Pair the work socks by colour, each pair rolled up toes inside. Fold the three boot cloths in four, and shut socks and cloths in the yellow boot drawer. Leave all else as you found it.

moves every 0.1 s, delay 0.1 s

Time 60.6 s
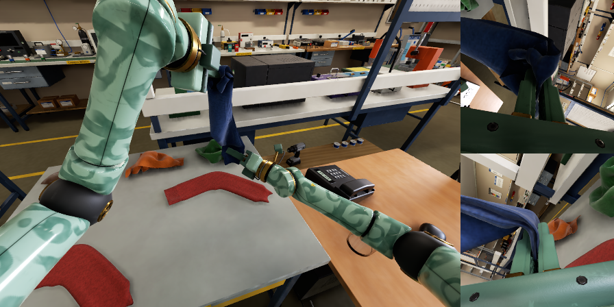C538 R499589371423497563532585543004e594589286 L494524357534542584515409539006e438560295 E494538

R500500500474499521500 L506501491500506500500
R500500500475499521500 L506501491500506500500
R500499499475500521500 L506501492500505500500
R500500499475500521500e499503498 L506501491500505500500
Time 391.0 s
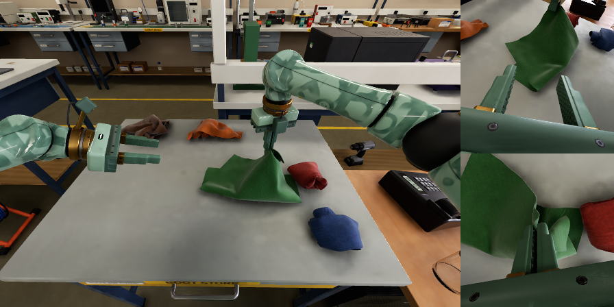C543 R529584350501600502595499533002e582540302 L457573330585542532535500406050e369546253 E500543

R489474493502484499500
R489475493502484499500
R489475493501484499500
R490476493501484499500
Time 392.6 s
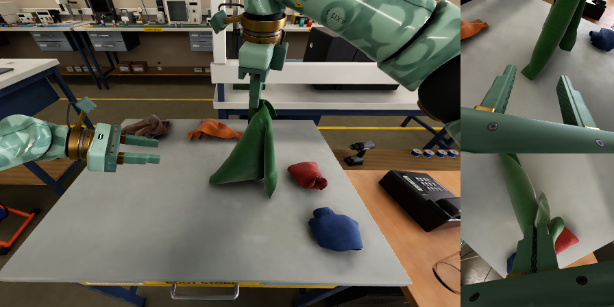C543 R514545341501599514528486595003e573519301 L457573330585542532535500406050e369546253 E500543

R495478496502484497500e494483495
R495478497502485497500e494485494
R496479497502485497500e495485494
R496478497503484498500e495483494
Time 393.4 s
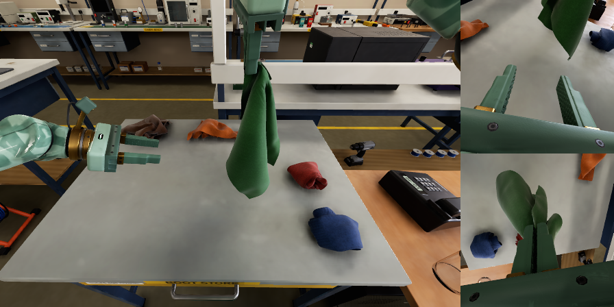C543 R510525338501598521476480595003e567503296 L457573330585542532535500406050e369546254 E500543

R498481498503485497500e495487494
R498484498502488498500e496490495
R499489499501492499500
R500495499
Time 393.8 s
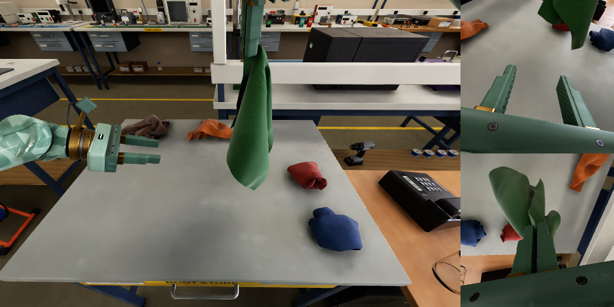C543 R509518338500597524459478588003e565499294 L457573330585542532535500406050e369546254 E500543

R500498499500499500500
hold
hold
hold
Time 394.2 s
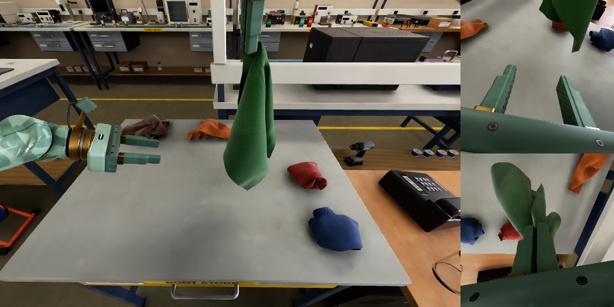C543 R509518338500597524458478588003e565499293 L457573330585542532535500406050e369546253 E500543

hold
hold
hold
hold
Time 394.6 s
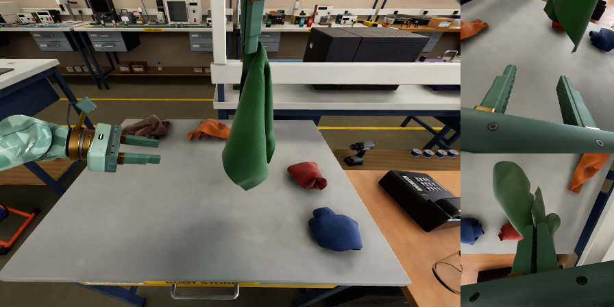C543 R509518338500597524458478588003e565499293 L457573330585542532535500406050e369546253 E500543

hold
hold
hold
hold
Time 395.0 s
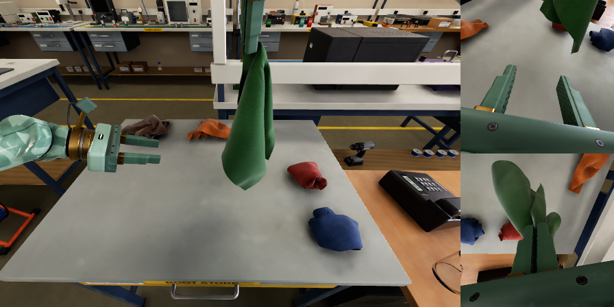C543 R509518338500597524458478588003e565499293 L457573330585542532535500406050e369546253 E500543

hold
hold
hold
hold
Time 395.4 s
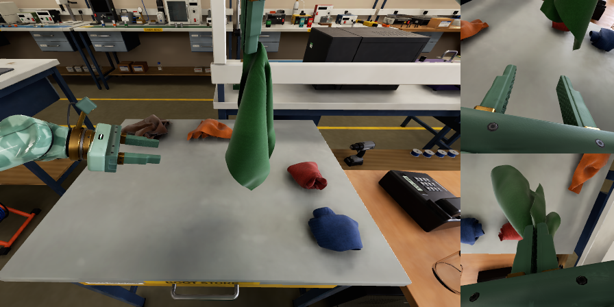C543 R509518338500597524458478588003e565499293 L457573330585542532535500406050e369546253 E500543

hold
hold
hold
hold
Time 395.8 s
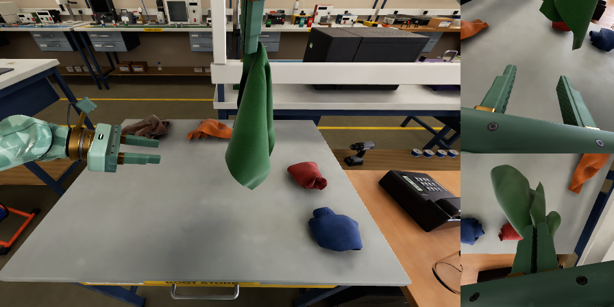C543 R509518338500597524458478588003e565499293 L457573330585542532535500406050e369546253 E500543

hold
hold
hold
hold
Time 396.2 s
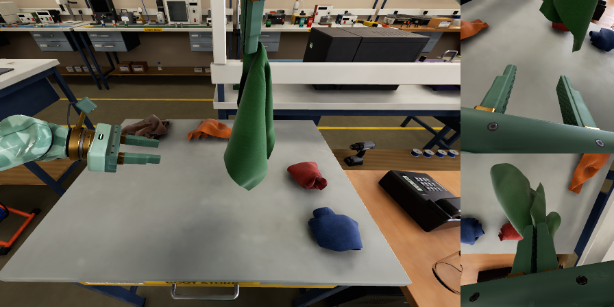C543 R509518338500597524458478588003e565499293 L457573330585542532535500406050e369546253 E500543

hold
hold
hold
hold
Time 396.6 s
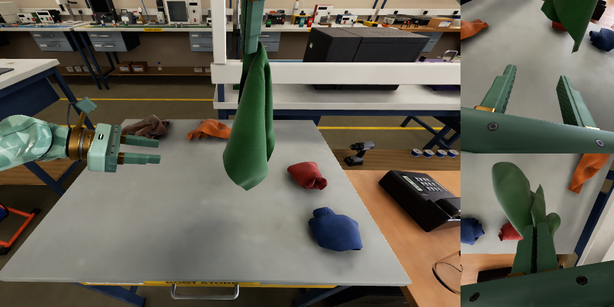C543 R509518338500597524458478588003e565499293 L457573330585542532535500406050e369546253 E500543

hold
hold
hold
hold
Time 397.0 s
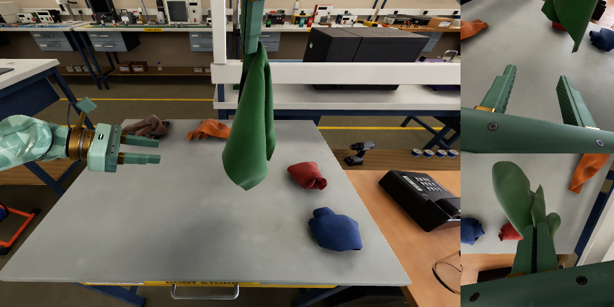C543 R509518338500597524458478588003e565499293 L457573330585542532535500406050e369546253 E500543

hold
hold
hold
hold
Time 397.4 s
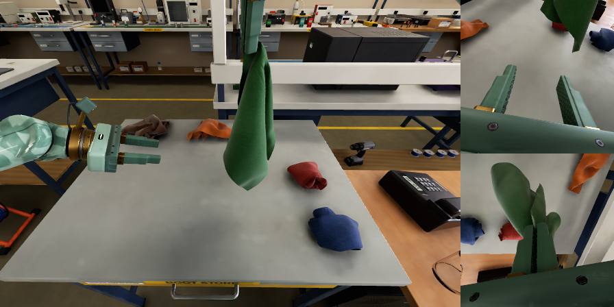C543 R509518338500597524458478588003e565499293 L457573330585542532535500406050e369546253 E500543

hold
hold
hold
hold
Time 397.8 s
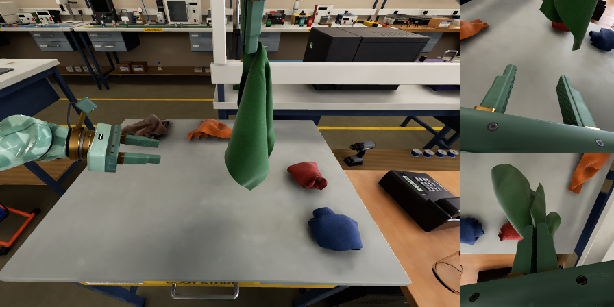C543 R509518338500597524458478588003e565499293 L457573330585542532535500406050e369546253 E500543

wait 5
R501499500500497499500
R501499500500494498500
R500499499500492498500
R499499499500490498500e502497497
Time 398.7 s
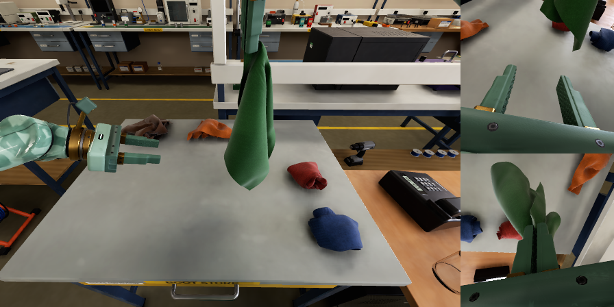C543 R509518338500597524453479585003e565499294 L457573330585542532535500406050e369546253 E500543

R500499499500489497500
R501499499500489497500
R500500499500488497500
R500499500500488497500e500499499
